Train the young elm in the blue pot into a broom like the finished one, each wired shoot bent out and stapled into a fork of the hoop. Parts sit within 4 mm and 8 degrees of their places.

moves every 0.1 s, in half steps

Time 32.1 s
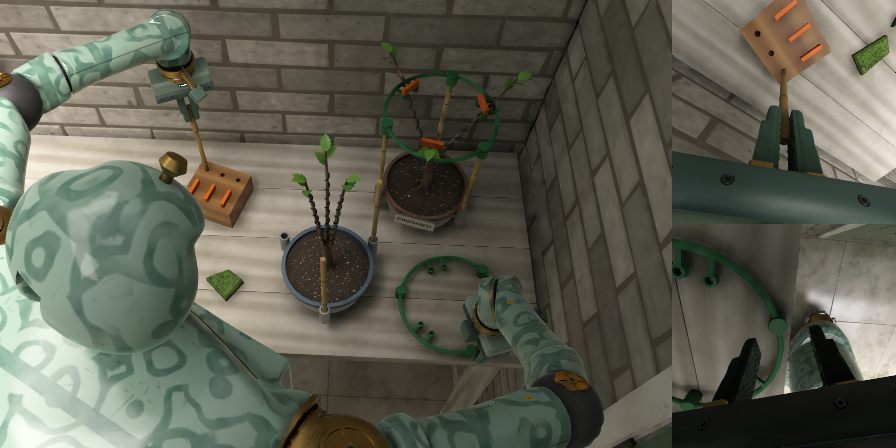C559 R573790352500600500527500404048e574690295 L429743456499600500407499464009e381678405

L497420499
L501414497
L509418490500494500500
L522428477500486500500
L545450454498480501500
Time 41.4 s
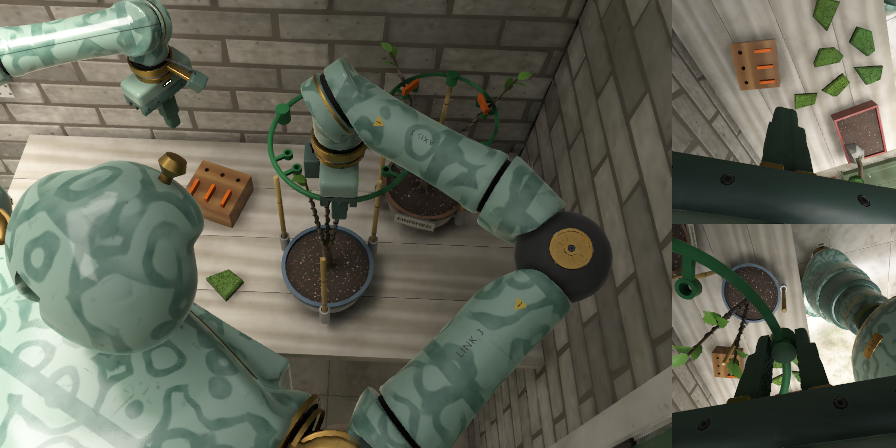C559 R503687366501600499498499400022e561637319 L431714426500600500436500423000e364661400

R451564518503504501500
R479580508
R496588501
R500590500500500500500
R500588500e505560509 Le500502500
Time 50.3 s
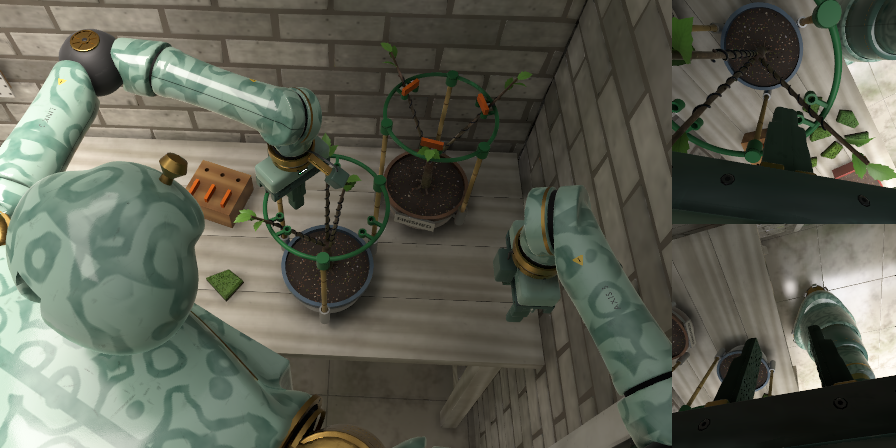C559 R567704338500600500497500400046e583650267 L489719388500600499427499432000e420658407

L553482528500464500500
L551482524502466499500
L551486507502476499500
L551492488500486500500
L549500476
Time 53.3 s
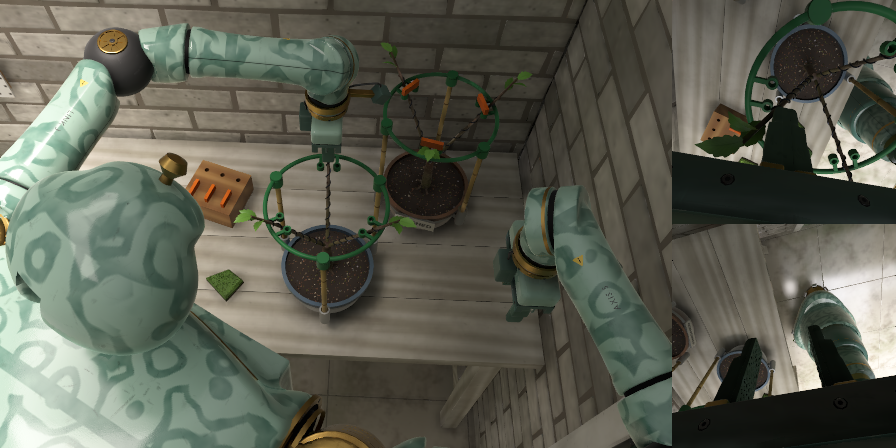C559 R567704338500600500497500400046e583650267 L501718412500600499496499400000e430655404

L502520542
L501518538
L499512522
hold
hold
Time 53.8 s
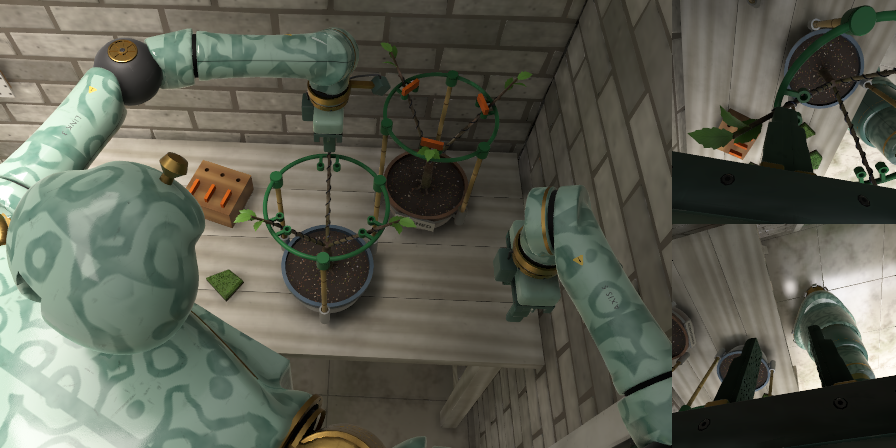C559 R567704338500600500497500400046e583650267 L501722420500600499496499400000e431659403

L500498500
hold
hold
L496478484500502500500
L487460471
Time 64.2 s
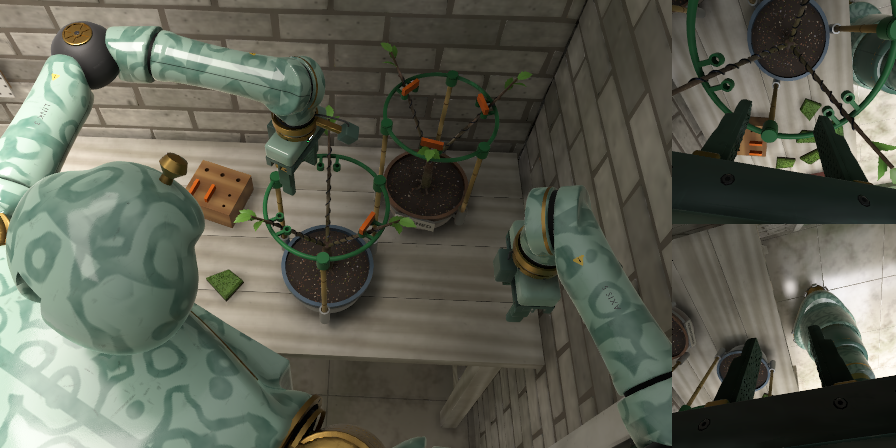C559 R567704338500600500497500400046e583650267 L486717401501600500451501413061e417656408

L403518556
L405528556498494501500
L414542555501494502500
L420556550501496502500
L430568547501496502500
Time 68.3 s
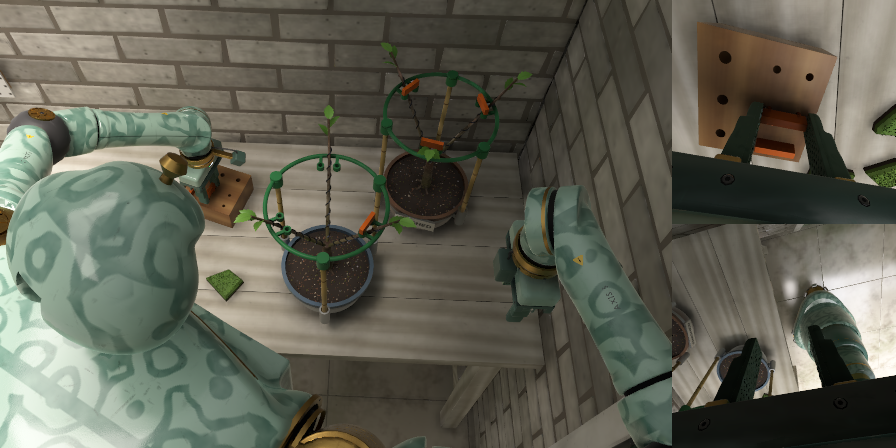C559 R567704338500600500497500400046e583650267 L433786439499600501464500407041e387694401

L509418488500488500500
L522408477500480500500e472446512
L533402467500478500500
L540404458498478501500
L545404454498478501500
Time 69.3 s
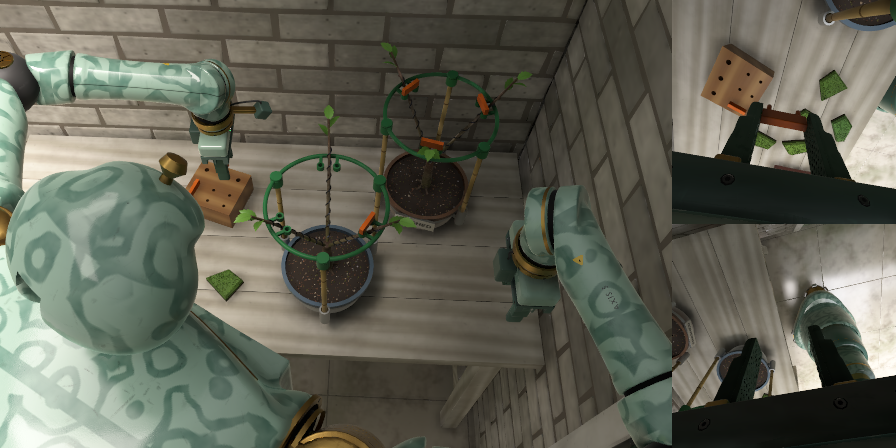C559 R567704338500600500497500400046e583650267 L452737420499600501501501400041e383669407

L549406452498478501500
L551410452498478501500
L560418448498478501500
L569428445500478500500
L577448438500476500500
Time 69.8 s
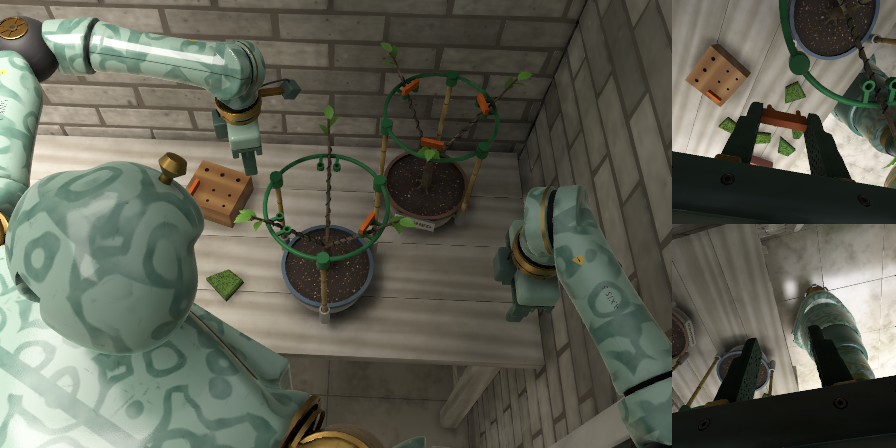C559 R567704338500600500497500400046e583650267 L468716406499600501521501402041e395655409

L576468428499474498500
L563496415499472498500
L544520410499472498500
L526536425499476498500
L513540448499482498500
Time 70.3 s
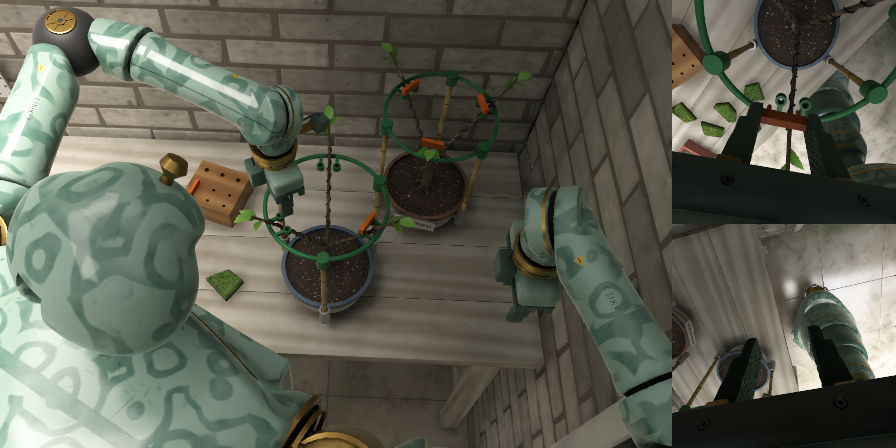C559 R567704338500600500497500400046e583650267 L482718386500600501544501410041e414649407

L504526475498490501500
L500510494498496501500
L500500500
hold
hold
hold
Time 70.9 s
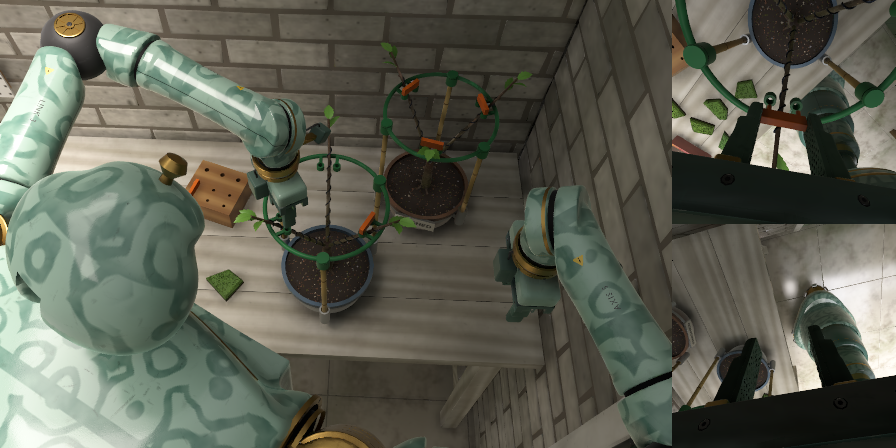C559 R567704338500600500497500400046e583650267 L482721384500600500546500411041e416651407

L498510501
L498520501
L498522501
L500520500
L500520500
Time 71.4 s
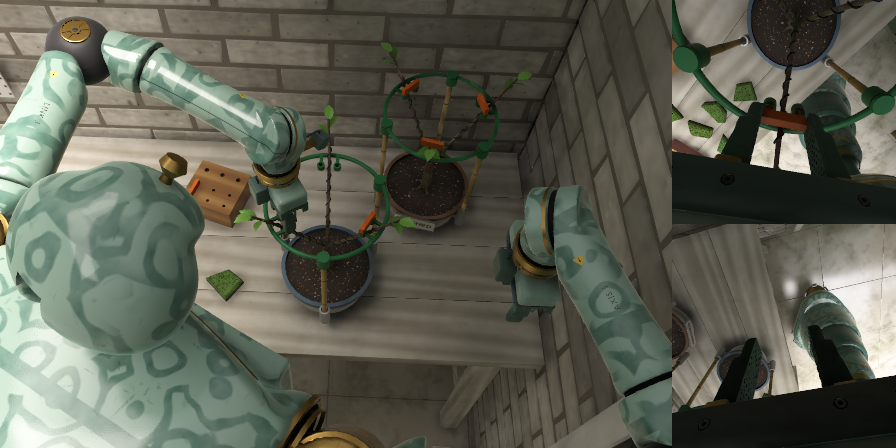C559 R567704338500600500497500400046e583650267 L482726384499600500546500411041e416654408

L499518498
L499510498
hold
hold
L498500501500500500517
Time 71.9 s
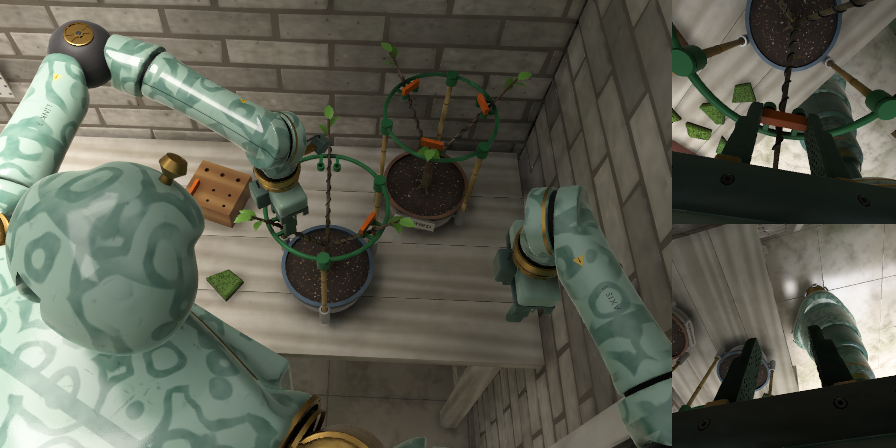C559 R567704338500600500497500400046e583650267 L482728384500600500546500411041e416655408

hold
hold
hold
hold
hold
L500468500
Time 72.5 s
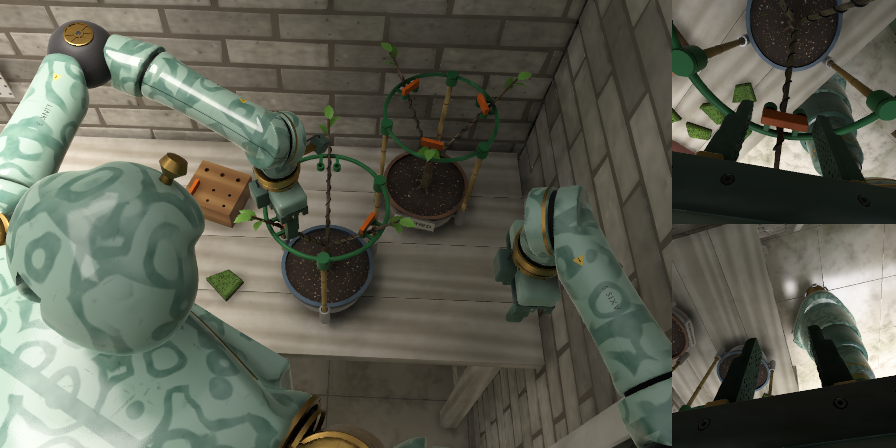C559 R567704338500600500497500400046e583650267 L482727384499600500546500411058e416655408

L499440503502502499500
L489436523502512499500
L477450549500524500500
L463474575498528501500
L450502591498526501503
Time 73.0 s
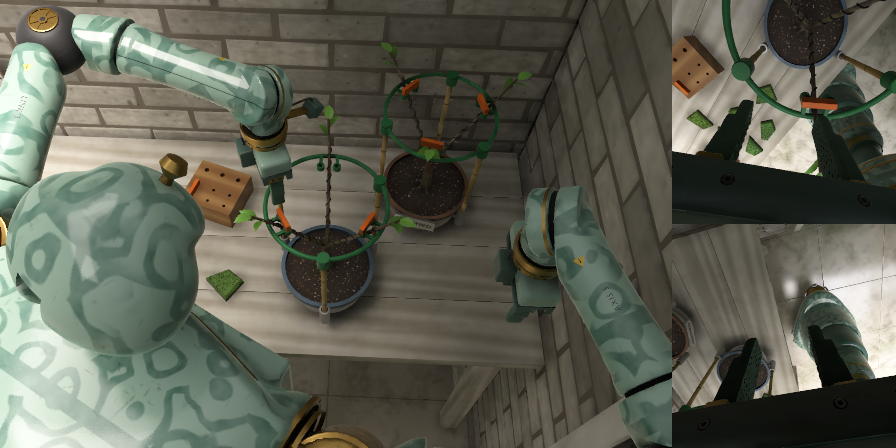C559 R567704338500600500497500400046e583650267 L476715396500600500531500405060e408649408

L435526585500524500500
L424540572502524499500
L421552558502524499500
L422562554500524500500
L429572551500522500500
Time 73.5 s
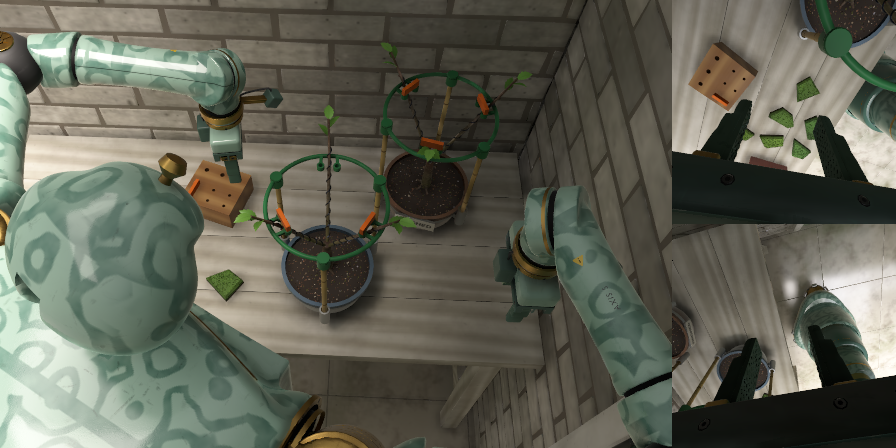C559 R567704338500600500497500400046e583650267 L456728414500600499510499400061e387661408

L436578551501522502500
L439582550503522501500
L442582551502522499500
L441582549502524499500
L441584549500524500500
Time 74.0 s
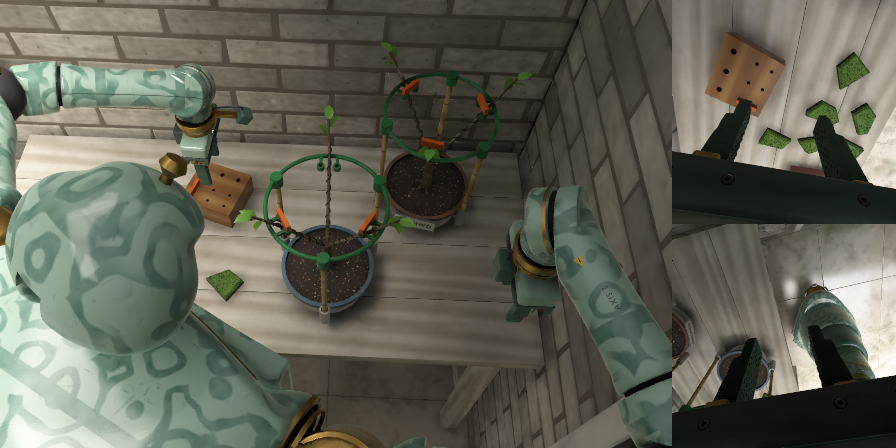C559 R567704338500600500497500400046e583650267 L440751428500600500488500401061e377673405

L442584551500522500500
L444582550502522499500
L445582548502522499500
L448584544501522497500
L464576535501520497500e516532496
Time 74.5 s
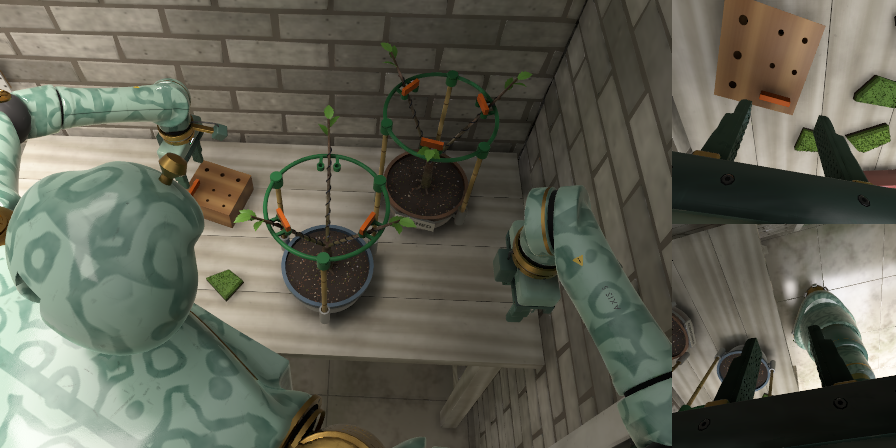C559 R567704338500600500497500400046e583650267 L425773440500600499468499405061e375684402

L480564520502514499500
L495536508
hold
hold
hold
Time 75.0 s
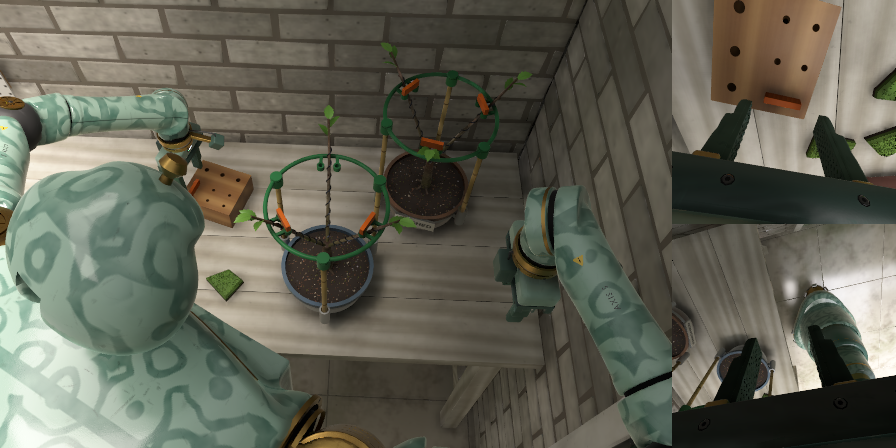C559 R567704338500600500497500400046e583650267 L423780442500600500464500407061e378687401

hold
hold
L500522500
L501546502502502499500
L501552502
L500542500
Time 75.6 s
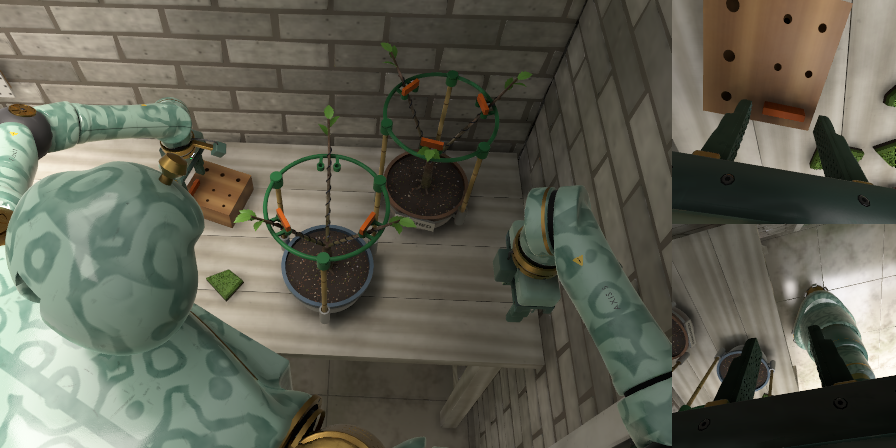C559 R567704338500600500497500400046e583650267 L424787442500600500463500407061e381692401

L499524498
hold
hold
L500500500500500500460
L500500500500500500460
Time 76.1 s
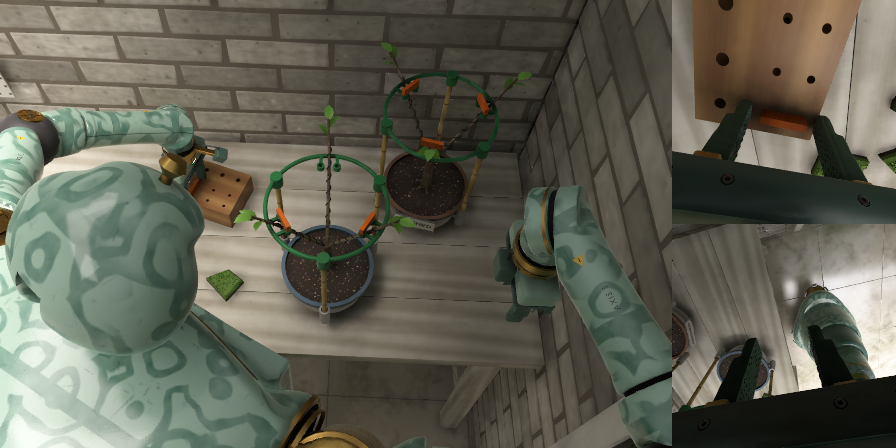C559 R567704338500600500497500400046e583650267 L424790442500600501463501407046e383694400

L500500500500500500460
L499500498500500500490
L499500498500500500490
L500500500500500500490
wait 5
L499474498
L501444497500502500500
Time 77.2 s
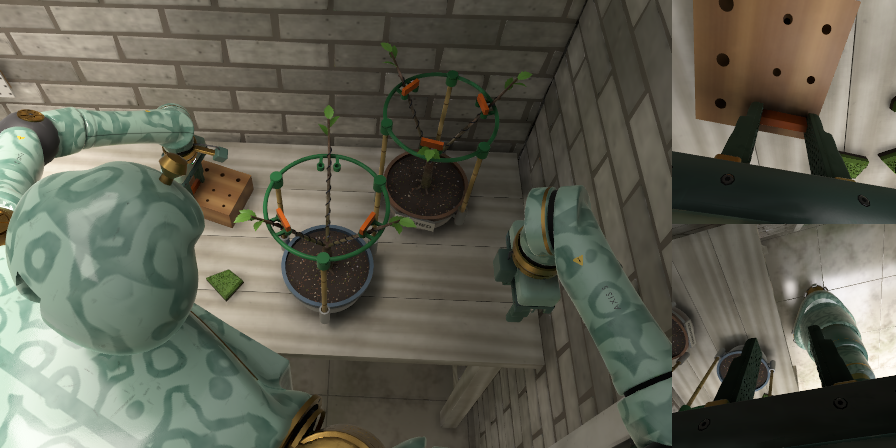C559 R567704338500600500497500400046e583650267 L424789442500600501463501407041e382693400

L512422493500514500500
L529414485498526501500
L545410477499532503500
L557410471498532501500e505458515
L562412467500530500500e512456517
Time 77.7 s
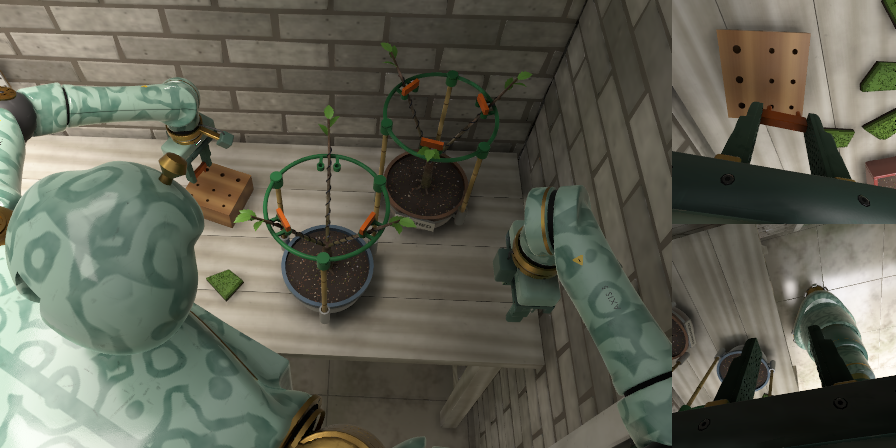C559 R567704338500600500497500400046e583650267 L433767438500600501445501417041e377682403

L564414466500528500500e518464515
L564414466498528501500e524468515
L565412468498530501500
L565412468498530501500
L563412469500530500500
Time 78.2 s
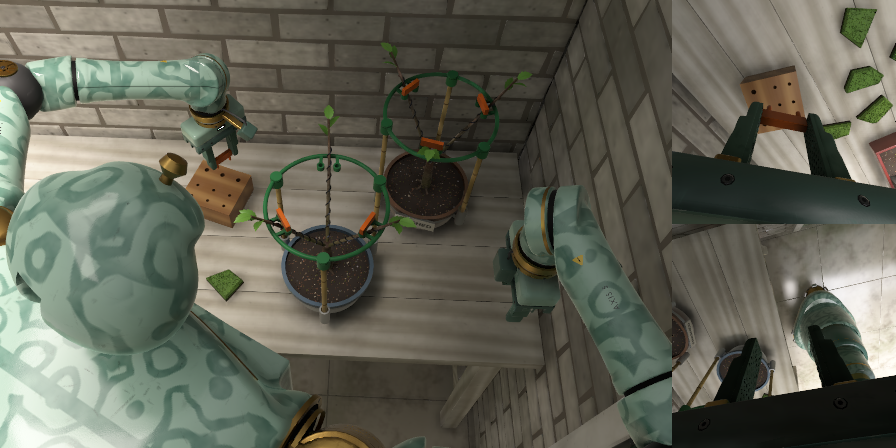C559 R567704338500600500497500400046e583650267 L450744430500600501425500434041e383672407

L562412467500530500500
L562414467498530501500
L566418465498530501500
L570424459500528500500
L575434454500530500500
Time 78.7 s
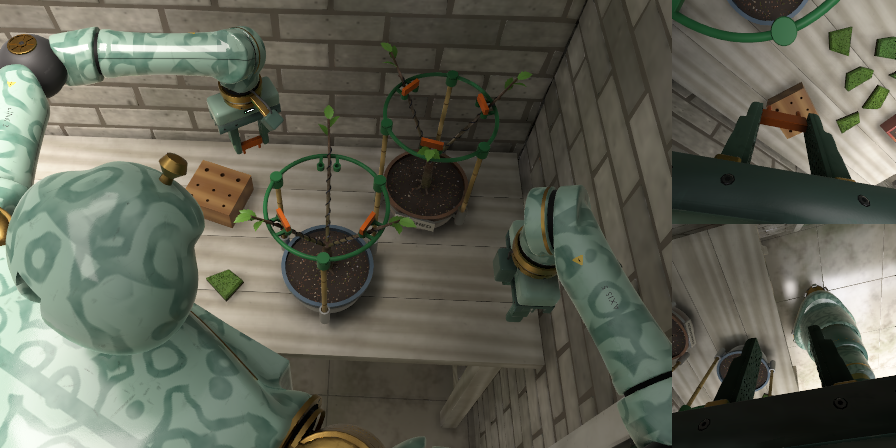C559 R567704338500600500497500400046e583650267 L467721420500600501410500457041e397662409

L580444452500530500500
L589462459499532498500
L598482471499536498500
L597508490500538500500
L590528508500536500500
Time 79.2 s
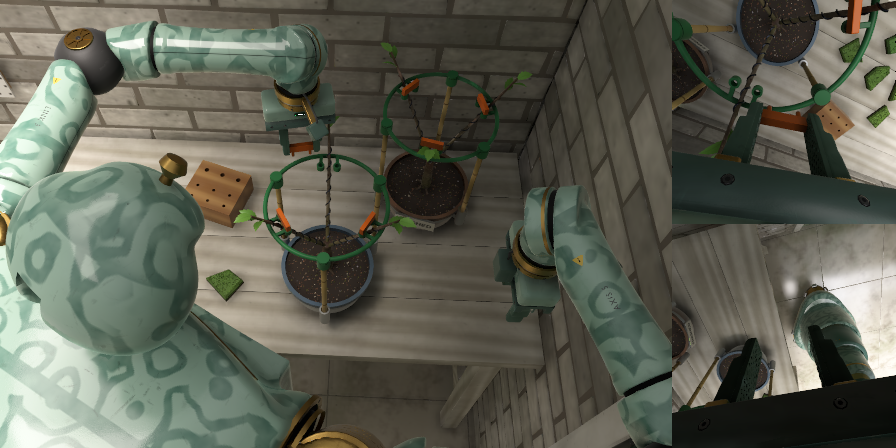C559 R567704338500600500497500400046e583650267 L491714412499600500401499487041e420659407

L564538513499530498500
L538536510501522497500
L515524505501512497500
hold
hold
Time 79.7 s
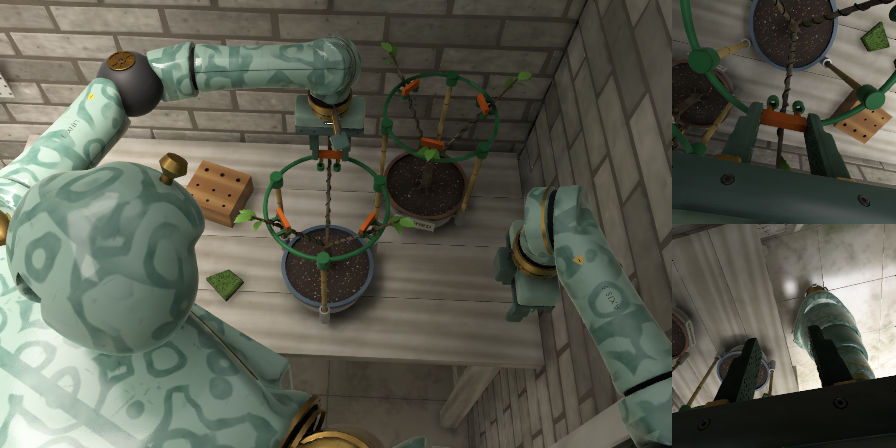C559 R567704338500600500497500400046e583650267 L501721414500600500400500505041e430666404

hold
L497510503
L494518506
L495522504
L496520501
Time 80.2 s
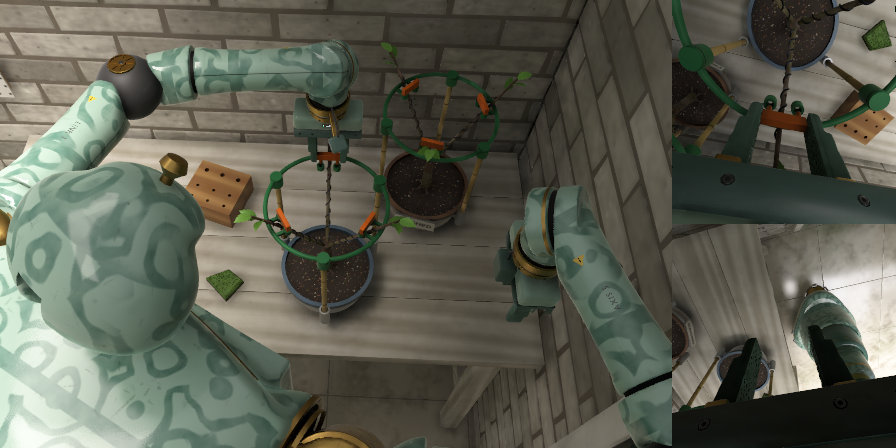C559 R567704338500600500497500400046e583650267 L500724415500600500400500504041e430668404

L500520500
L500518500
L499512498
hold
hold
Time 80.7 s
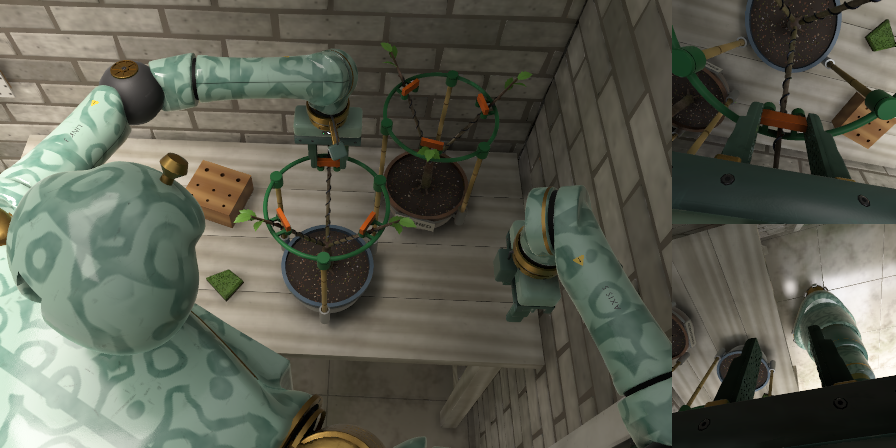C559 R567704338500600500497500400046e583650267 L500728415500600500400500504041e429670404

L500498500
L500498500500500500517
hold
hold
hold
hold
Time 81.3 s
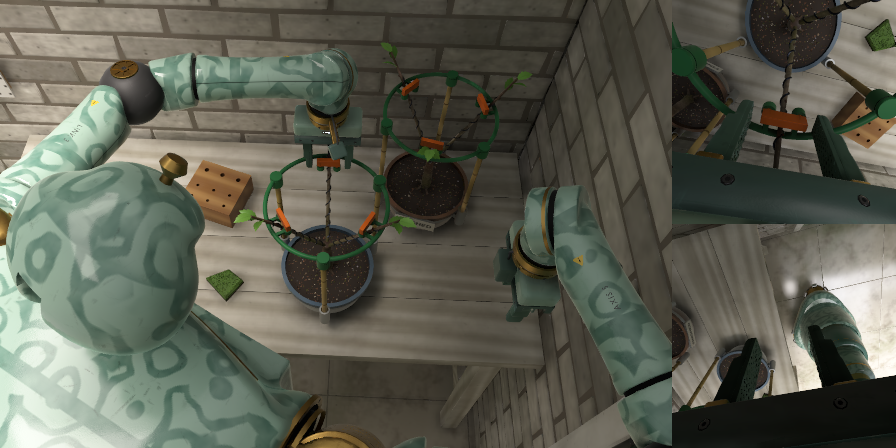C559 R567704338500600500497500400046e583650267 L500728415500600500400500504058e430670404

hold
hold
L499470498
L496442499
L477426500
L453428500
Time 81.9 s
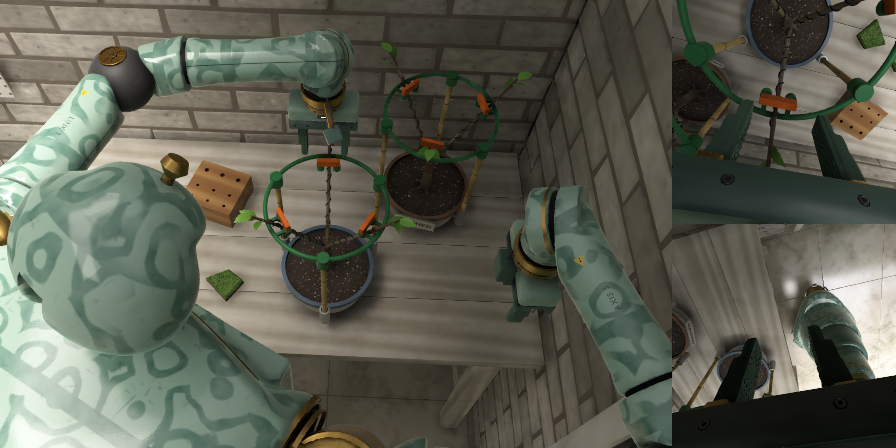C559 R567704338500600500497500400046e583650267 L498716415500600500400500504058e427664405

L428438511
L411454524
L413466547
L423470569
L431474580
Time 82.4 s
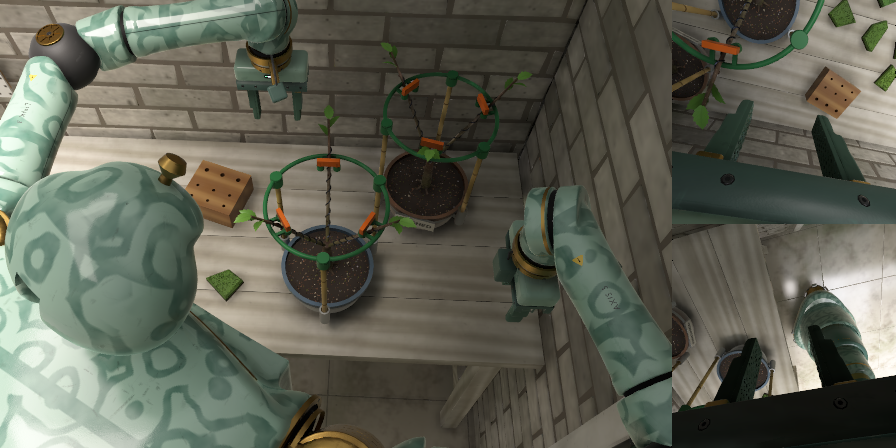C559 R567704338500600500497500400046e583650267 L477705426500600500400500504058e409658409

L438476582e460488500
L447480570
L460486553
L479494529
L493498509
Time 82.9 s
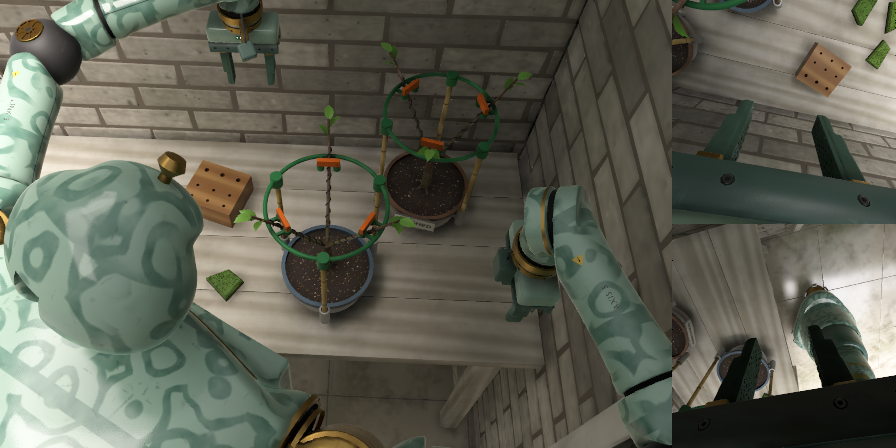C559 R567704338500600500497500400046e583650267 L466701440500600499400500504058e403656409

hold
hold
hold
hold
hold
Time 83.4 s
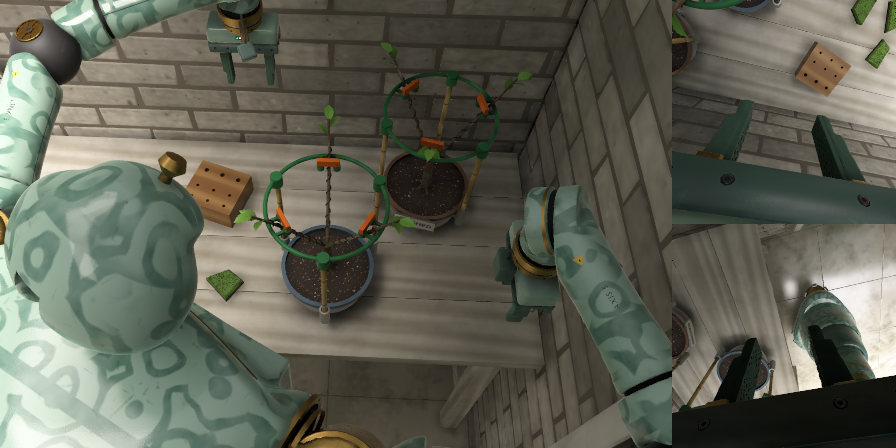C559 R567704338500600500497500400046e583650267 L466702440500600500400500504058e403656409

hold
hold
hold
hold
hold
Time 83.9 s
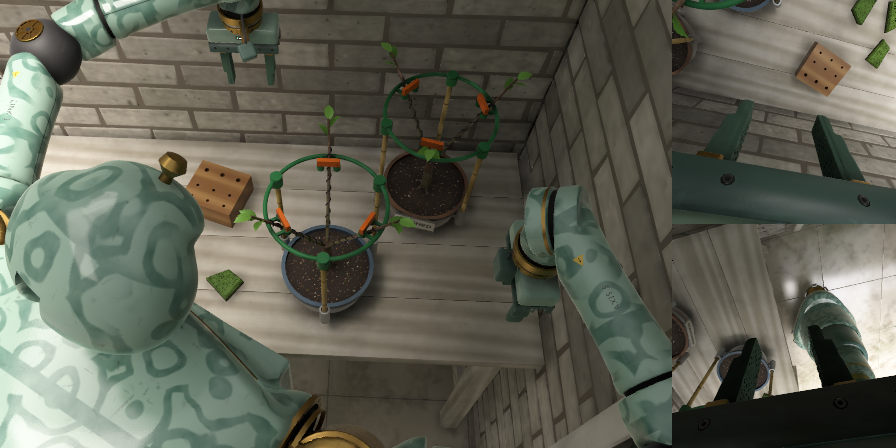C559 R567704338500600500497500400046e583650267 L466702440500600500400500504058e403656409

done
